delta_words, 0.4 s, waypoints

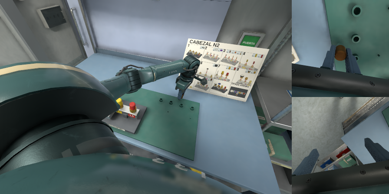R 386 228 -14, 0 100 0, -68 0 73, 110. L 202 506 504, -2 100 0, -63 -1 -78, 23. Base. Head 47 46. Camera 558, 0 72 70, 100 0 0

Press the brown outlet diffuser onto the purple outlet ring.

R right 0 L left 131 up 67 near 49 tipaway 0 close 11 B500500500
